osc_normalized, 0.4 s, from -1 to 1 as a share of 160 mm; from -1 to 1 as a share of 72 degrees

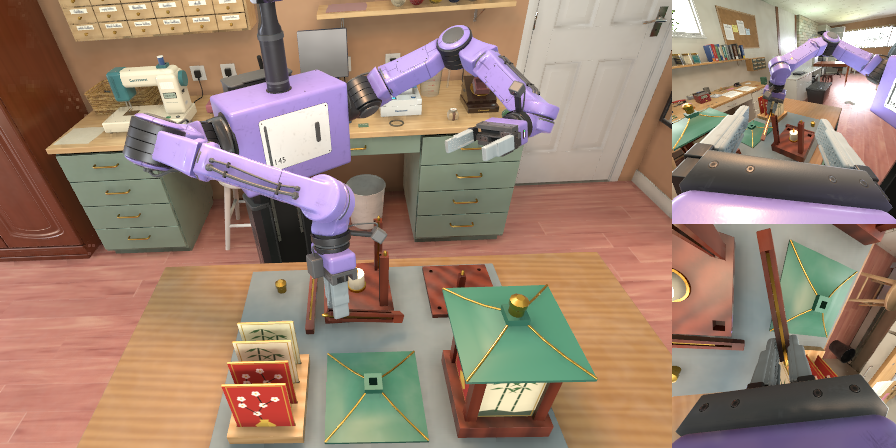R 592 -170 139, 28 -14 -95, 95 -8 30, 17. L 515 206 316, 1 -100 -6, -97 0 -24, 94. Base. Camera 1050 -403 733, -70 37 -61, 51 86 -7

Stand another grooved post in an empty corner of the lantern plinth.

[-0.020, -0.001, 0.195, -0.173, -0.042, 0.136, 1.00, 0.000, 0.000, 0.000, 0.000, 0.000, 0.000, -1.00, 0.000, 0.000, 0.000]
